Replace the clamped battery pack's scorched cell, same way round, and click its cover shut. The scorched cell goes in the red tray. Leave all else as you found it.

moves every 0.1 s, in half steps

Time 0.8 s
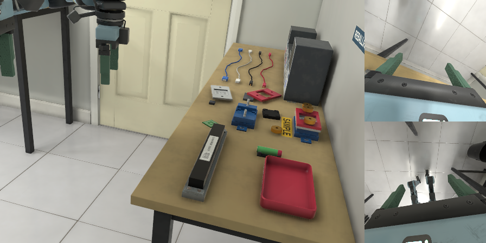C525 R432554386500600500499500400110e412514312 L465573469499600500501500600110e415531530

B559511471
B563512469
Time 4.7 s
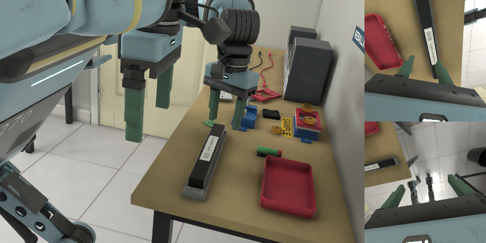C525 R494554367500600500474500403110e458514300 L533583435500600500423500564055e517531510

L485510494500464500500
L485512494500464500500
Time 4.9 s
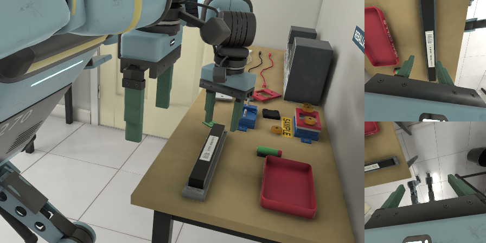C525 R494554367500600500474500403110e458514300 L531584434500600500415500553055e517531510

L485510494500466500500
L485510494500466500500
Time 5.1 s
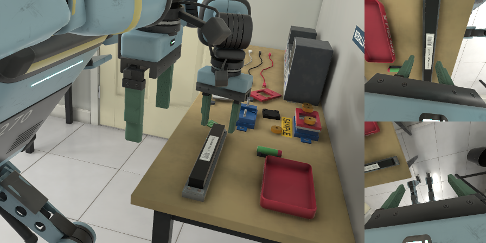C525 R494554367500600500474500403110e458514300 L530585433500600500409500542055e517531510

L486510495500468500500
L490508497499476502500
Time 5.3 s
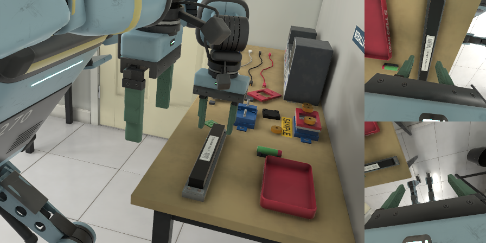C525 R494554367500600500474500403110e458514300 L528587433500600500405500531055e517531509

L494504498499486502500
L497502500500494500500e498492499
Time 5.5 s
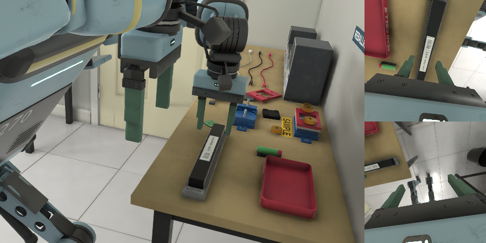C525 R494554367500600500474500403110e458514300 L528587433500600500404500526055e517532509

hold
hold
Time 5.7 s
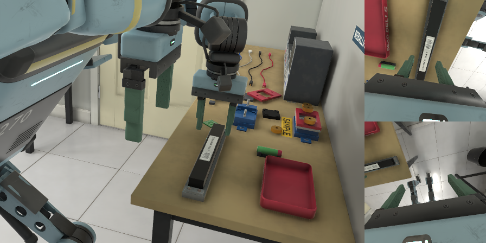C525 R494554367500600500474500403110e458514300 L528587433500600500404500526055e517530509

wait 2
L499514502
L496530505
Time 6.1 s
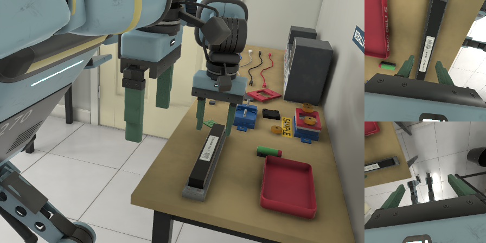C525 R494554367500600500474500403110e458514300 L528588433500600500404500527055e517531509

L494552511500498500500
L495564514500498500487
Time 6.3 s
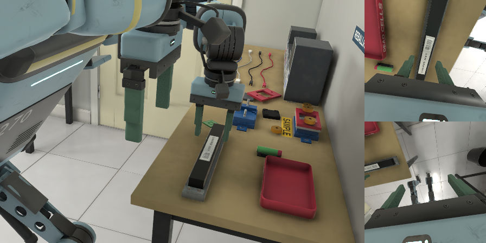C525 R494554367500600500474500403110e458514300 L527593434500600500403500526055e517534510

L497556508
L499538502
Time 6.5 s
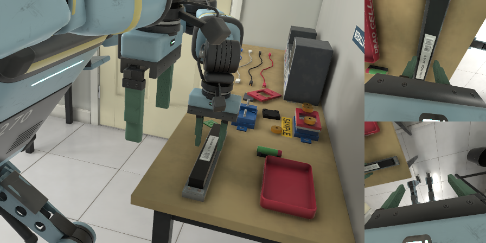C525 R494554367500600500474500403110e458514300 L527600435500600500403500526042e517537511

L498520499
hold
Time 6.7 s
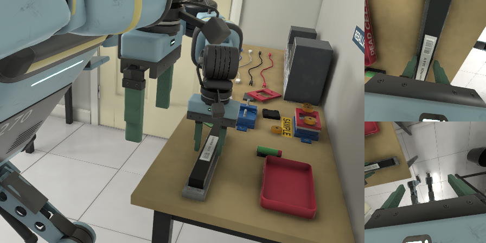C525 R494554367500600500474500403110e458514300 L527602435500600500403500526042e518538511

hold
L500500500500500500460
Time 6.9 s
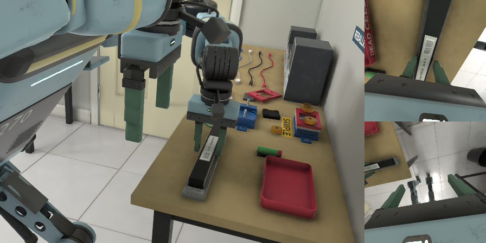C525 R494554367500600500474500403110e458514300 L527603435500600500403500526042e518538511

L500500500500500500460
L499500502500500500463
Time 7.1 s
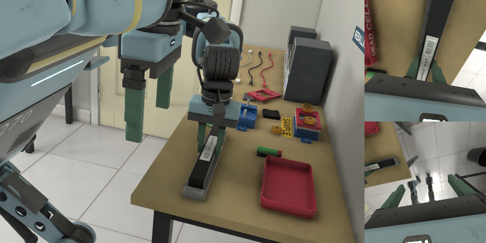C525 R494554367500600500474500403110e458514300 L528603435501600500403501525031e518538511

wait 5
L496492502
L497482500
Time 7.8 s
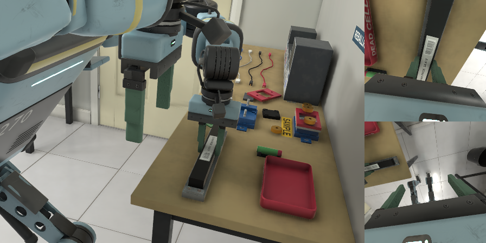C525 R494554367500600500474500403110e458514300 L528603435501600500403501525030e518538511

L500470500
L500458500e497476500
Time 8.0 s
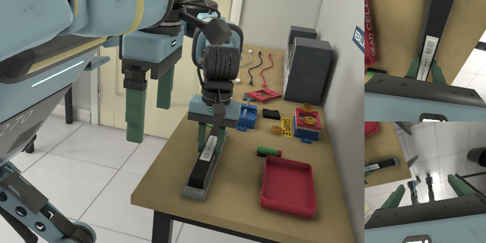C525 R495554367500600500474500403110e458514300 L528602435501600500403501525030e518538511

L500448500e494470501
L500470500
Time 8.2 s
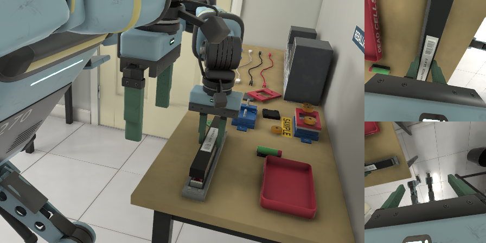C525 R494554367500600500474500403110e457514300 L527596435501600500403501526030e517535511

L503488500
hold
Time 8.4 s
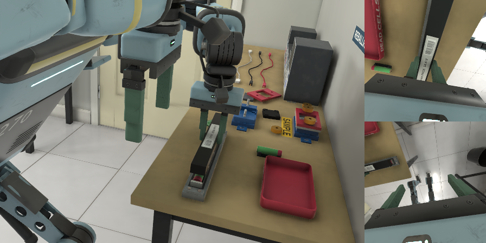C525 R494554367500600500474500403110e458514300 L528594435500600500403500526030e517534511

hold
L488500503
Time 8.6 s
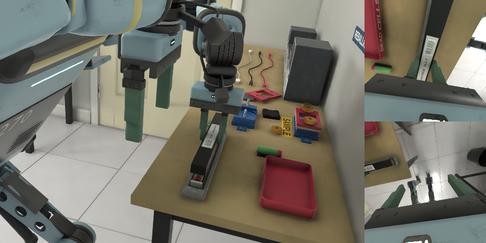C525 R494554367500600500474500403110e458514300 L528594435500600500403500526030e517534511

L472500507
L453500512
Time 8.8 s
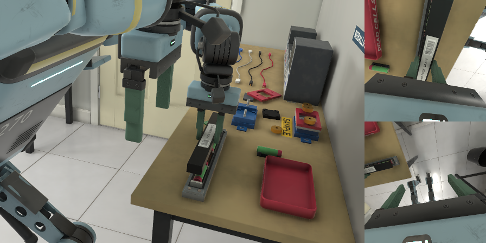C525 R494554367500600500474500403110e458514300 L525594435500600500403500526030e517534512

L441502515
L446516515499500502500
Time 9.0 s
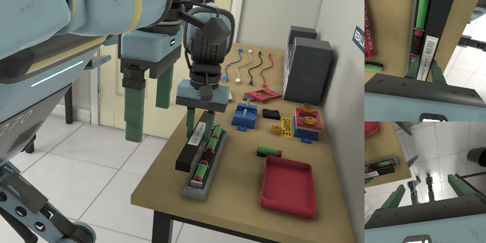C525 R494554367500600500474500403110e458514300 L518595437501600500403501526030e516534514

L459532511
L475546506e501516506
